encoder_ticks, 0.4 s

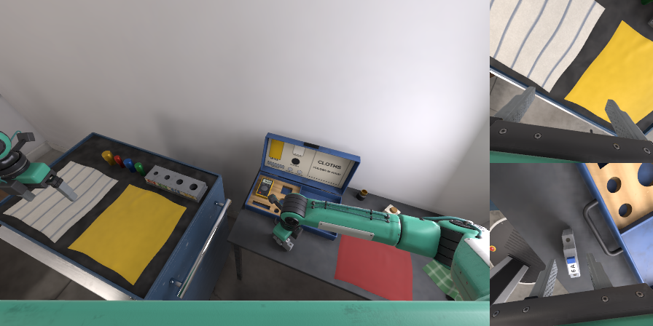R joints 41 38 -82 107 46 -80 25, 427 -143 71, 0 -1 -100, 71 -70 1, 46. L joints -12 86 5 110 84 -84 20, 440 545 322, 0 0 -100, 0 -100 0, 110. Torso joints 840. Base. Head 0 49. Camera 132 2 827, 65 0 -76, 0 -100 0
2520,2480,1115,3271,2576,1134,2336,46,1911,3028,2100,3300,3003,1089,2273,110,840,0,0,2048,2049,2609

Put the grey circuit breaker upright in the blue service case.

2498,2464,1106,3227,2554,1167,2325,46,1911,3029,2100,3300,3003,1090,2273,110,840,0,0,2048,2050,2608
